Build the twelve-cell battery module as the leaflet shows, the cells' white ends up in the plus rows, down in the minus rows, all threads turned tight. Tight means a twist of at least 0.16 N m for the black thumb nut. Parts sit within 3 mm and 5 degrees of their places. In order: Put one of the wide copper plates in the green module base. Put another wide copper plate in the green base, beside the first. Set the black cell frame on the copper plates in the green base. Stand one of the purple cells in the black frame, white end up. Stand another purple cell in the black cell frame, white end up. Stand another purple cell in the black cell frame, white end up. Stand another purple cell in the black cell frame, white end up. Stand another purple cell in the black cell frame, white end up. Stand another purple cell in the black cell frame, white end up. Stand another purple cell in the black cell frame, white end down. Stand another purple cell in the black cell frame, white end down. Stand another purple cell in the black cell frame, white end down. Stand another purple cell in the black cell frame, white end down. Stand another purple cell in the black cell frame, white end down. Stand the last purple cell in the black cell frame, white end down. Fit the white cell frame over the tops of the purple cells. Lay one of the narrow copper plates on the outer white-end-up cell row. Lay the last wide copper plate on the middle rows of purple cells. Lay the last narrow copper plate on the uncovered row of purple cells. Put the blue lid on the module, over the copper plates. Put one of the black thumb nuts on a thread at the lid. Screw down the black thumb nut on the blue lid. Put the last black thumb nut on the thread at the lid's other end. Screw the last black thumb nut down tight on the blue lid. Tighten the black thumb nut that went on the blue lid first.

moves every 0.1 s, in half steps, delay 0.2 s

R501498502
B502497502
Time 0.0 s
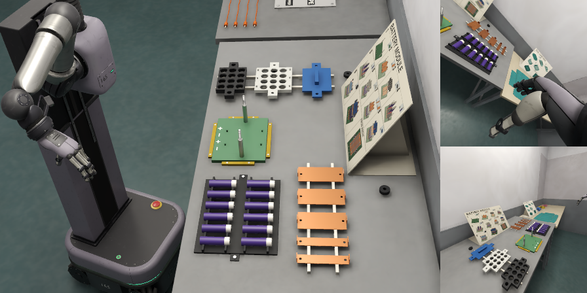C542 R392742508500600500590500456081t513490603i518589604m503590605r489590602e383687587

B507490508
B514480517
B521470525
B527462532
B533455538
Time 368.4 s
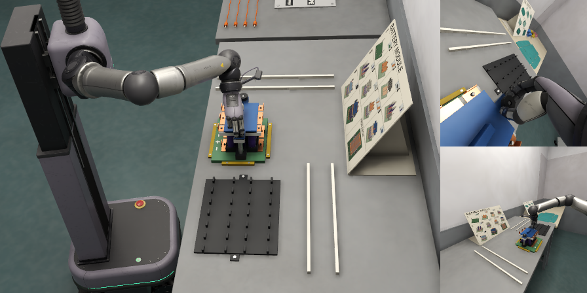C542 R488787584501600500503500400023t514521604i520556605m504556605r491536547e428727563

R497498500501430502500t499497500i500504500m500504500
R497498500501398502500i500504500m500504500e438514438
R496498501500374500500t499498500
R497498503500366500500r500500501
R498498504502362499500t499500500i500501500r500499504
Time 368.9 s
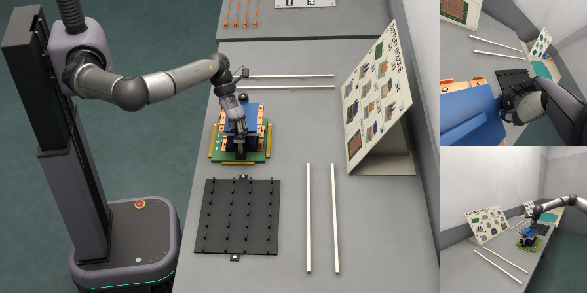C542 R488787583499600500554501416032t514517604i520561605m504561605r491536547e419728554

R498498504502362499500
R500498503502364499500m501501500r501499505
R498498501502368499500r501499504
R501498502502374499500r500499504
R501498502502378499500
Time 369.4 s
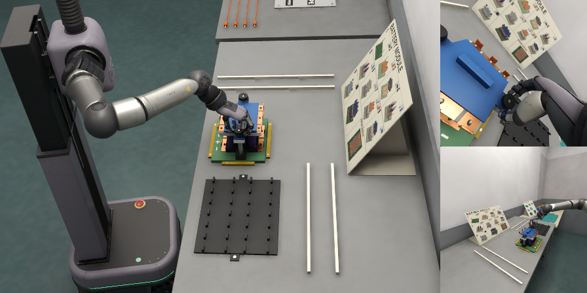C542 R487787584499600499600501501033t513516604i520562605m505562605r492534553e402737542

R503498500502378499500r500500501
R503496500502378499500e540496516
R501496502502374499500
R500498503502370499500
R498498504502364499500
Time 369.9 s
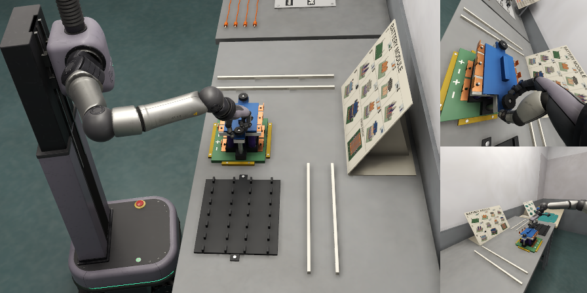C542 R488787583499600499561502580033t513516604i520562605m505562605r492534555e405738544

R500498506502362499500
R500496506502374499500
R500496506502402499500
R498498501500436500500t499500500
R497498500498468501500
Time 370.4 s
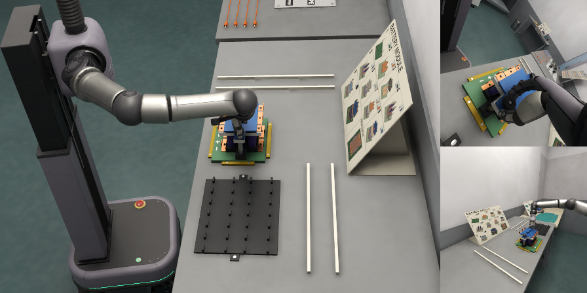C542 R488787584500600500472500596033t513516604i520562605m505563605r492534555e424735556

hold
hold
hold
Rt500503500i500497500m500497500
R498498501500500500500t500505500i500495500m500495500
Ri500495500m500495500
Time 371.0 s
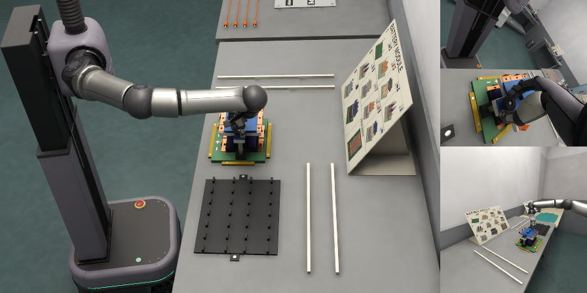C542 R488787583500600499458500591032t512517604i520561605m505562605r492534555e428735559

R498498501500510500500t500504500i500495500m500495500
R498498501500528500500t500504500i500495500m500500499
R497500500499564498500t500503499i500498499m500498499e448506452
R497500500499600498500t501510497i499495498m500494497r500500499
R497498500499626498500t503517495i498492497m499490497r500500497
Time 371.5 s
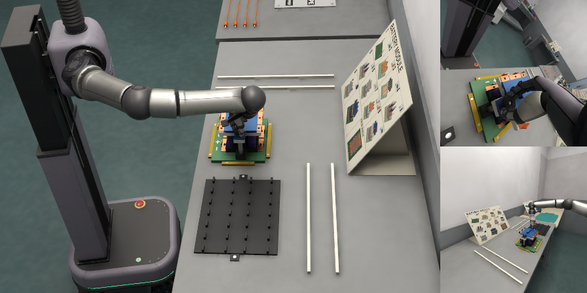C542 R488787583499600499472501596024t512521605i520557606m506559605r492534555e425735556

R500498500502636499500t503519494i498489497m499488496
R500498500502634499500
R501498502502630499500t502516495r500500498
R500498500500626497500t501516495i498488497m500488496r500500498
R502498499500624497500r500500498e457518481
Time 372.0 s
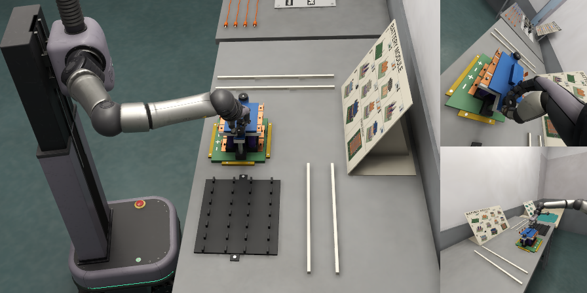C542 R487787584498600499562502579021t514525604i520557605m505559605r492534552e405737544

R502498499500622497500
R500498497500624497500t500516494r500500498
R500498497499626498500
R500498497499632498500
R499498496499636498500r500501498
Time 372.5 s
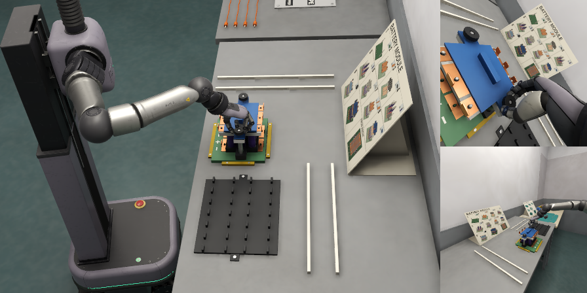C542 R488787584499600500600501500021t514524604i520557605m505558605r492534549e402738542

R498498494496640498500e587446557
R498498494496640498500
R496498495496640501500t498518494m500491497r500501499
R496498495497632500500e585480577
R495498497496606501500
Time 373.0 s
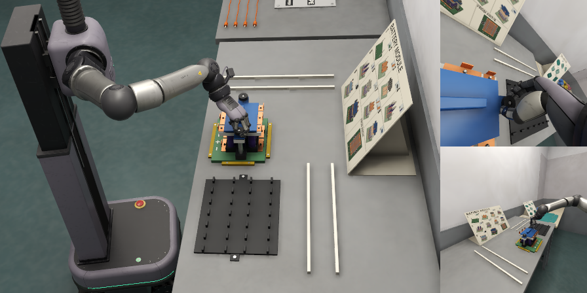C542 R488787584500600501553501415021t515522604i520555605m505556605r492535547e419727554

R492498497498574501500t497520494i499492497r500501500
R492498497498540501500
hold
hold
hold
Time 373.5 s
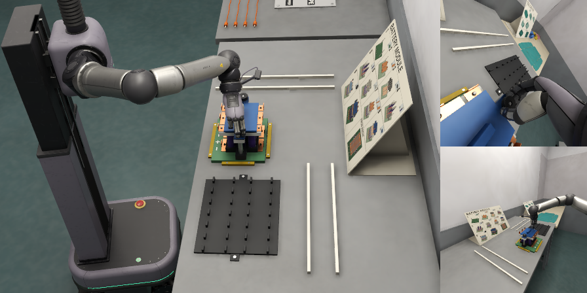C542 R489787584501600501503501400021t513521604i521554605m506556605r492536547e428726563

R496498501500500500500
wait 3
R497498503500500500500
Rt501520493i498493498
hold
hold
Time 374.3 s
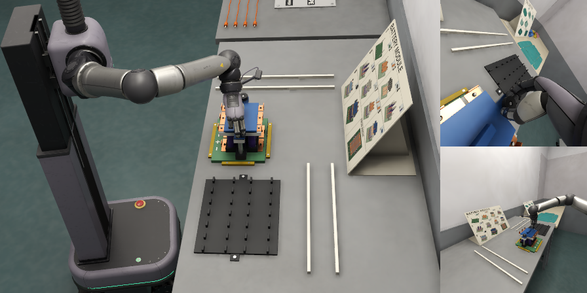C542 R489787584502600502503502400021t512522604i520554605m506557605r492536547e428726563

R498498501500500500500
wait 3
R496498501t502518495
R493498498497496503500t501509498i499496499m500496499
R490498498495492504500t500499500i500501500m500501500
R490498498495480504500t500499500i500502500m500502500
R492498497498466501500t499498500i500503500m500503500
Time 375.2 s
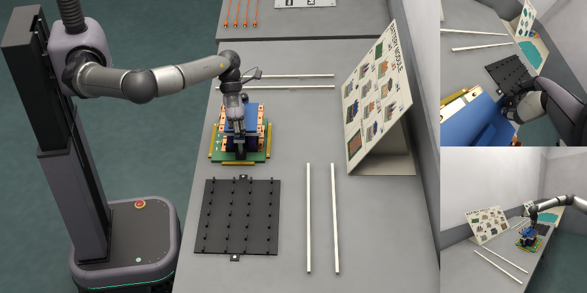C542 R489787584501600501505501400023t513521604i520555605m506558605r492536547e428726563

R493498498500432500500t499498500i500503500m500504500
R496498498500398500500t499498499i500503500m500503500e438516438
R498498501500374500500
R498498501500366500500t499499499
R498496504500364500500t500499500i500501500r500499502
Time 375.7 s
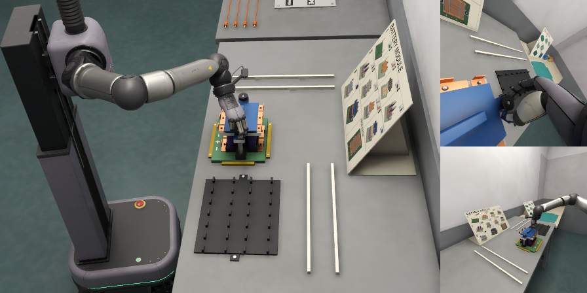C542 R488787583499600500555501417031t512517604i520560605m506562605r492536547e419727554

R498498504500364500500i500501500r500499504
R498498504502368499500i500501500r500499504
R498498501502372499500t500500501r500499505
R500498500502376499500r500499504
R502498499502380499500r500499503
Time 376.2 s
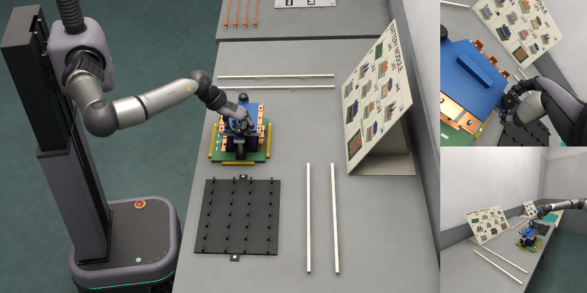C542 R487787584498600500600502501033t512516604i520561605m506562605r492535551e402737542

R501498502502380499500i499500500
R501496502502378499500e536496514
R500498503502374499500
R500498503502370499500
R500498503502366499500
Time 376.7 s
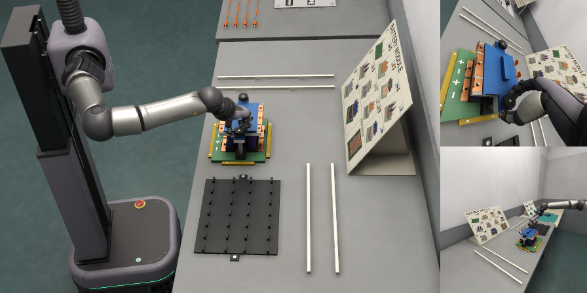C542 R488787583499600499561502579033t512516605i520562605m506562605r492534554e405737544

R501496504502364499500
R500496506503374500500
R500496506503400500500
R498498504500432500500r500500501
R497498503500464500500
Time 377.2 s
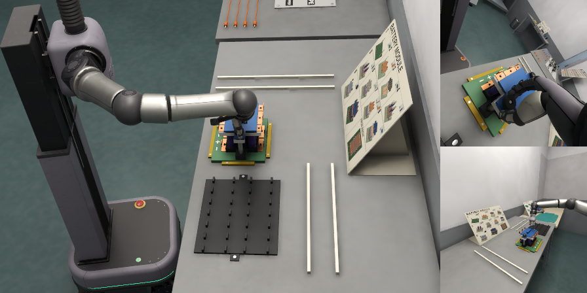C542 R488787583500600500473500596033t512516605i519562605m506563605r492534554e424735556

hold
hold
hold
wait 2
R498498501499502498500t501505500i500496500m500495500
R500498500499506498500
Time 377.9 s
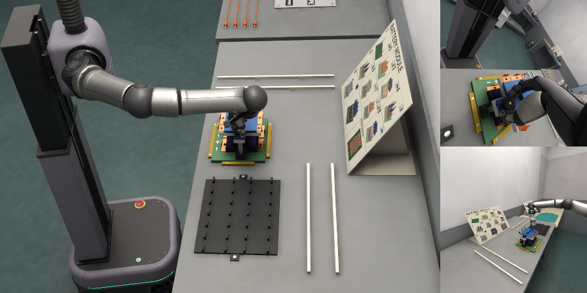C542 R488787584499600500458500591033t512516605i519562605m506563605r492534555e428735560

R500498500499512498500t500505500i500496500m500495500
R498498501500522500500t500505500i500496500m499500500
R498498501500544500500i500498500e467506468
R500500500499580498500t500503499m500497499
R500500500499612498500t502510497i500496499m500492498r500500499
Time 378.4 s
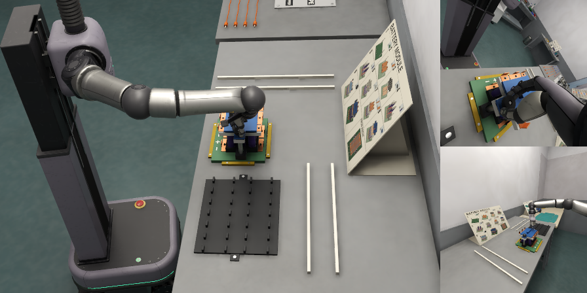C542 R488787583500600499470500595024t512522605i520558605m505560606r492534555e425735557

R497498500499630498500t502518494i499491497m500489496r500500497
R498498501502634499500t502519494i498489497m500488496
R498498501503630497500i498489497
R500498500502626496500t502517494r500500498
R500498500500622497500r500500498e448520477
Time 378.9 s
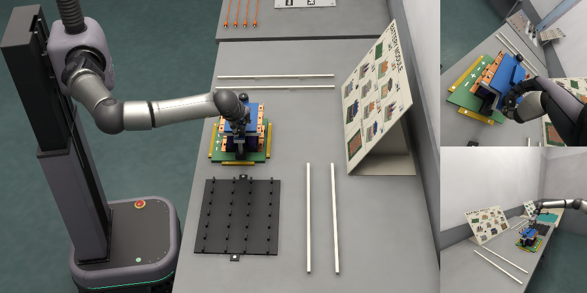C542 R488787583499600498555502583021t512525604i520558605m506559605r492534552e406736544

R501498502500620497500r500500498
R500498500500622497500
R502498499500624497500r500500498
R502498499500628497500
R502498496499634498500t505518494r500501498
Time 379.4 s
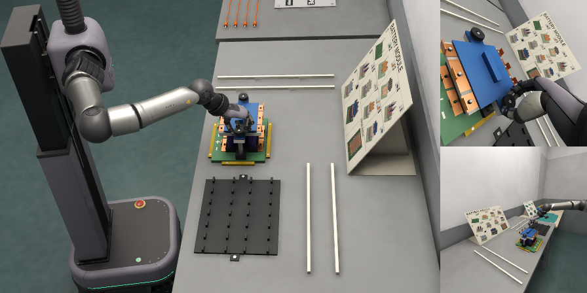C542 R488787584499600499600501509021t511524604i521557605m506559605r492534550e401737542

R502498496499638498500
R500498497499640498500t509519494e593448567
R500498500499624498500
R502498506499594498500t511519494i498490497m499497499r500501499
R504498507499566498500t513518494i498490497
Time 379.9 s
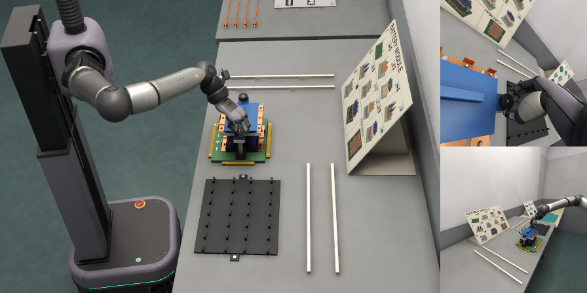C542 R487787583500600500562500422016t507525603i520556605m506551603r492535548e417727552

R505498506500552500500t508518494i498489497m500496499
R505498503500546500500
R505498503500546500500m500496499
R504498505500546500500t511518494
R505498506500548500500t510517495i499490497m499496499e529504528
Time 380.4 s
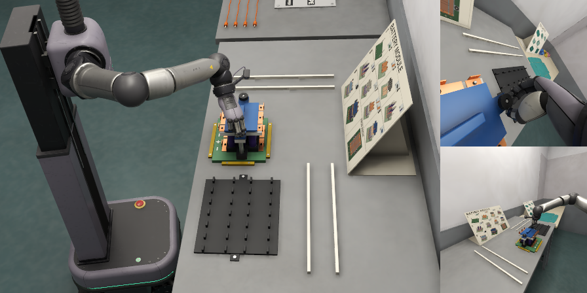C542 R487787583500600499524499403009t504529602i519554605m505548602r492536547e424724560

R508498506500540500500i499490497
R507498505501526502500t511514495i499489497m500497499
R507498505t512513496m500497499
Rt512513496i498489497m500496499
hold
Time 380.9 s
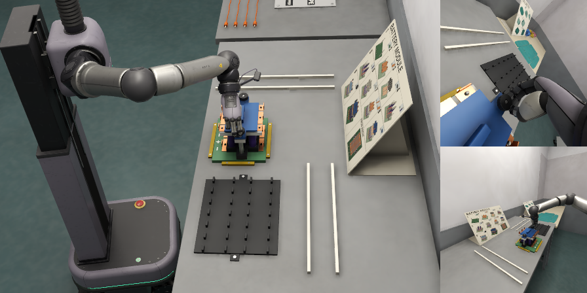C542 R487787583500600499499499400000t504538600i520552605m505546602r492536547e428725564

Ri498489497m500494498
R507494508t510507498i499491497m500497498
R505486506t509495502i500500499m500505500r500499503
R507472508t507481504i500510500m500515502r500500506
R507456508t508476504i500513500m500517502r500500506e492472507
R507458508t508475504i500512501r500499505e492468509
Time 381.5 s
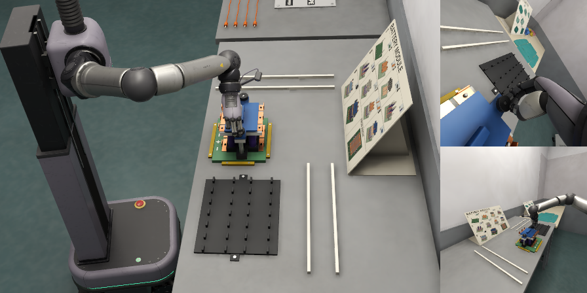C542 R487785583500600499499499400005t503535600i520553605m505552604r492535550e428724564

R501474504500500500500t506487501i500506500
Rt503496500r500499502
Rt501501500
hold
hold
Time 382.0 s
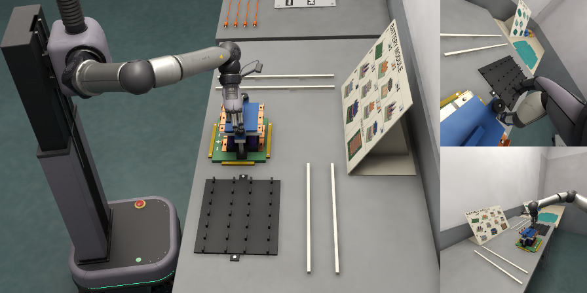C542 R488780583500600499499499400039t513513604i520565605m505565605r492534555e427720565

R498482501500494500500t500501500e493486501
R498468501500488500500t500506500i500497500m500497500e484474500
R498466501500476500500t500501500i499500500m501500500e478474493
R497478503500464500500t500507499i499496499m500497499r500500499
R497490503500456500500t500498500i500501500m500501500r500499500
R498496501500452500500i501500500
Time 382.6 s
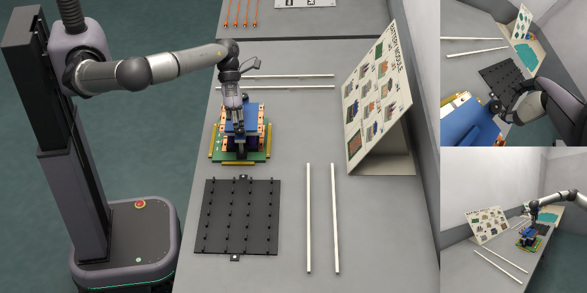C542 R488776583500600500508500400034t513517604i520564605m505564605r492534555e424716564

R498496501500452500500m500501501r500500501
R498496501500450500500
R498498501500452500500
R498498501500452500500
R500498503500452500500
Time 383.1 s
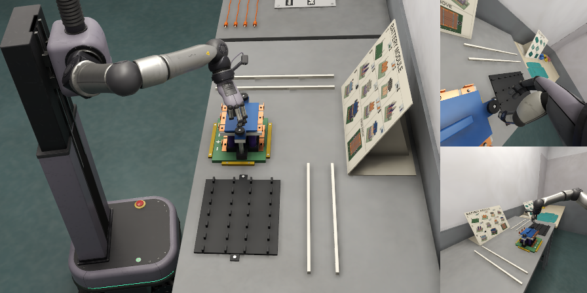C542 R488775583500600500542500409036t513515604i520563605m505564605r492534556e418717558

R500496503500450500500e467524465
R497498503500450500500
R498496501500452500500
R498496501500452500500
R500498503500452500500
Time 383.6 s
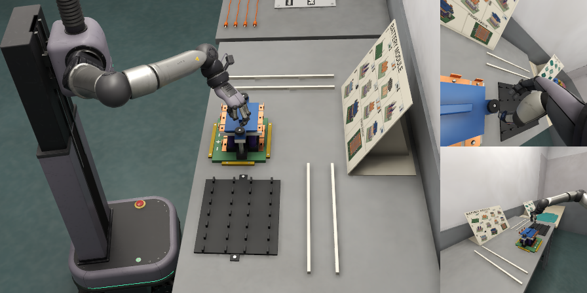C542 R488775583500600500572500431036t513515604i520563605m505564606r492534556e411721551

R500498503500452500500
R498498501500452500500
R498498501500452500500
R498496501502452499500
R498498501502452499500
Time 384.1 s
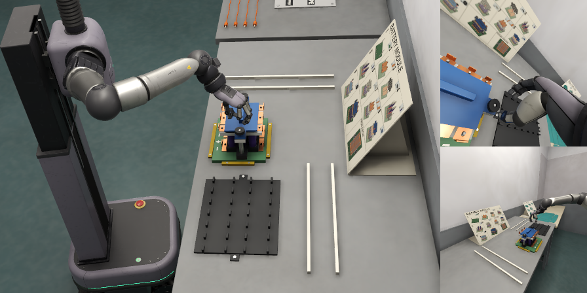C542 R488775583500600500592500461036t513515604i520563605m505564606r492534556e405727546

R500498503500452500500
R500498503500450500500
R500496503500450500500
R498496501500450500500
R500496500499452498500
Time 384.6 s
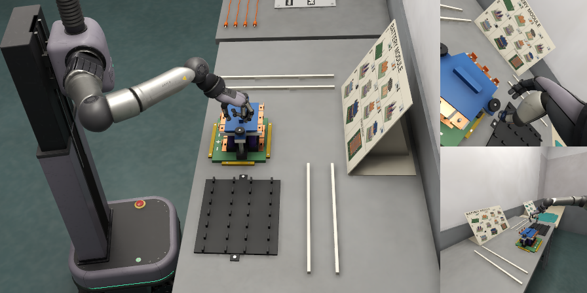C542 R488775583500600500600500496036t513515604i520563605m505564606r492534556e401732543

R500498503500452500500
R500498503500452500500
R500498503500452500500
R498498501500450500500
R498498501500450500500
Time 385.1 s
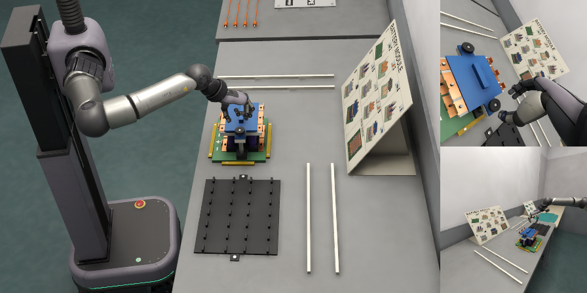C542 R488774583500600500595500532036t513515604i520563605m505564606r492534556e399734542

R498498501500450500500
R500496503500452500500
R500498503500452500500
R500498503500452500500
R498498501500450500500
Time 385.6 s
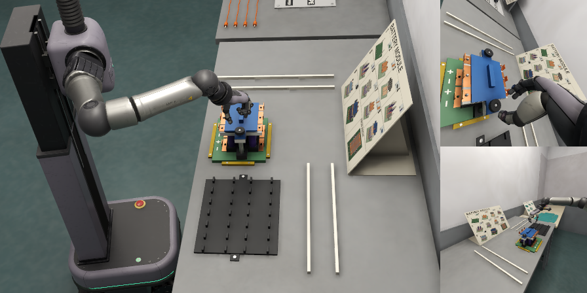C542 R488774583500600500577500564036t513515604i520563605m505564606r492534556e402733543

R500498500500450500500
R500496500500450500500
R500498503499452498500
R500498503499452498500
R500502503500452500500e534502518
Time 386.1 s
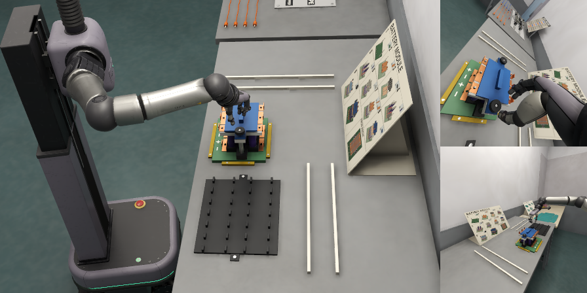C542 R488774583500600500549500587036t513515604i520563605m505564606r492534556e408731546

R498510501500456500500
R498528501500468500500
R498542501
R498536501500494500500
hold
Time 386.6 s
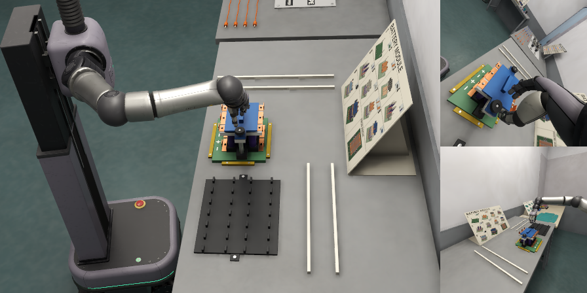C542 R488777583500600500519500598036t513515604i520563605m505564606r492534556e414732549

hold
hold
hold
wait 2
R500512506
R501524507497500500500
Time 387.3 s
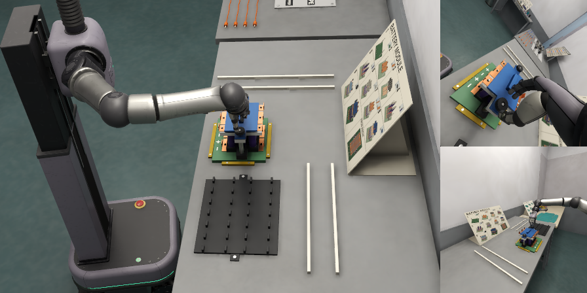C542 R488780583500600500518500598036t513515604i520563605m505564606r492534556e414733549

R501536507
R500534506
R498524501
hold
R498502501
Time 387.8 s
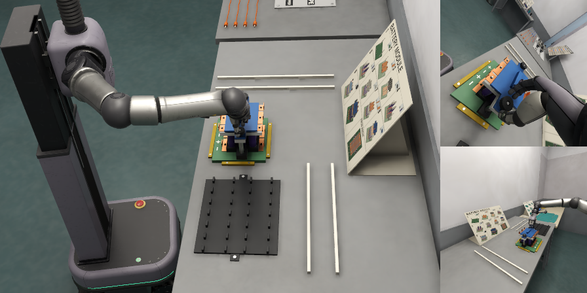C542 R488786584500600499518501598036t513515604i520563605m505564606r492534556e415734549

hold
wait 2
Rt500504500i500496500m500495499
Rt500505500
Ri500496500m500495500
Rt500504500i500496500m500496500
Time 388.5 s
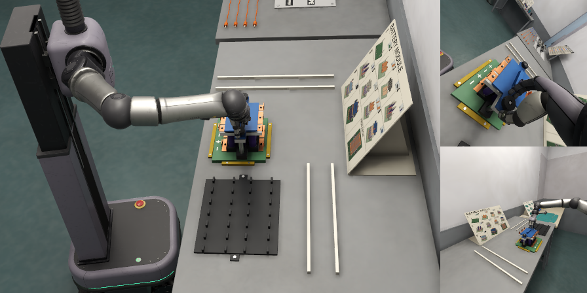C542 R488787584500600499518501598032t513517604i520561605m505561605r492534556e415734549

Rt500503500i500496500m500496500
Rt500503500i500496500m500501500
Ri499499500m500498500
Rt501512497i499495499m500494498r500500498
Rt501516495i498493498m500491497
Rr500500497
Rt501516496i499491498m499490497
Rr500500498
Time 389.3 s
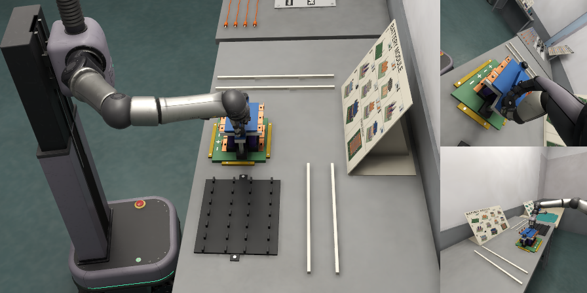C542 R488787584500600499518501598022t513523604i520557605m505558605r492534553e415734549

Rr500500498
Ri499492498r500500498
hold
Rt500516495r500500498
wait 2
Rr500501498
R498498501500506500500
R498498501500514500500
R498498501500522500500
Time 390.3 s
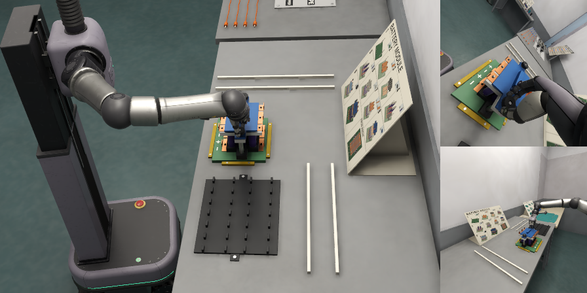C542 R488787584500600499519501598021t513523604i520556605m504557605r492535548e415734549

R500498503500524500500r499501499
R501498502502524499500
R501500502502524499500t503518494i498492497m500489495
R500498500500524500500t504520493i498491497m500488495
R501498502500524500500t505523492i498490497m500487495
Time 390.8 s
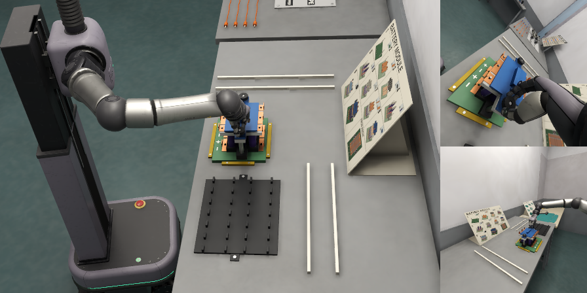C542 R488787584500600500535500594021t510523604i520555605m505558606r491536547e411734547

R501498502500524500500
R503498500499524498500t507522492m499486495
R502498499499524498500
R503498500499522498500
R503498500500516500500
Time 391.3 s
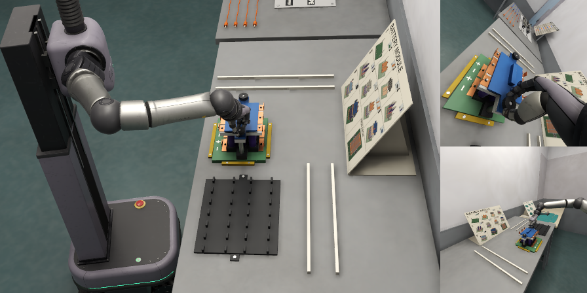C542 R488787584500600500550500587021t509523604i520554605m506558606r491536547e408735545

Rt510522492m499485494
hold
hold
R500498500500504500500
R502498499500510500500t512522492
R502498499499518498500
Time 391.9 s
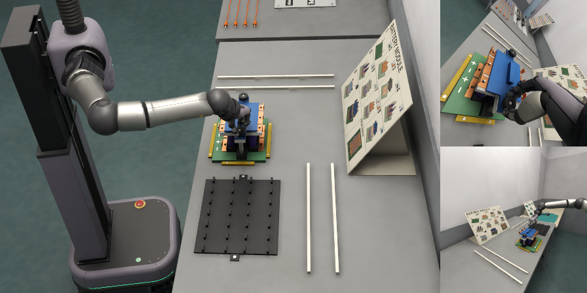C542 R488787584500600500555500583020t508523604i521554605m505558606r491536547e406735545

R502498499499522498500
R500498500500524500500
Rt504522492i497488496m500487494
hold
Rt499521493i498487496m500488495
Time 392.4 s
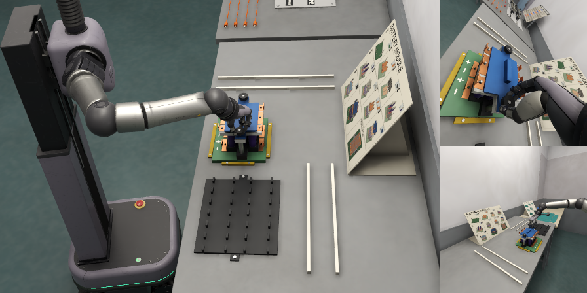C542 R489787584500600500566500576020t518523604i520557605m505556605r491536547e404735544

hold
hold
R496498501497498500500t499511497i500493498m500494498
R496498501497492500500t501500500i499500500m500499500
R497498503500480500500t500499500i500501500m500501500
R497498503500470500500t500497500i499502500m500502500
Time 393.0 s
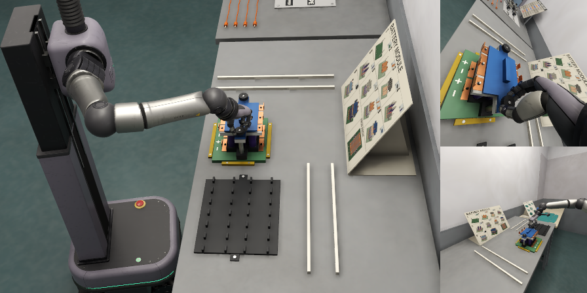C542 R489787584500600499566500575022t518523604i520558605m504557605r491536547e404735544

R497500503500466500500t500496500i500503500m500503500
R498498501500466500500t499495500i500504500m500504500r500499502
R498500501500462500500t497496500m501504500r500499504
R498498501500460500500t496498500i501501500m501502500r500500505
R498498504500468500500r501499505
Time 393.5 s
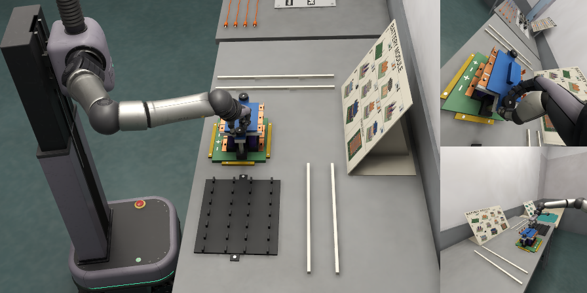C542 R488787584500600500547500588032t517517604i519562606m505562606r491535549e408734546

R500498503t498500500r501499504
Rt498500500r500499503
R498498501
Rr500500501
hold
hold
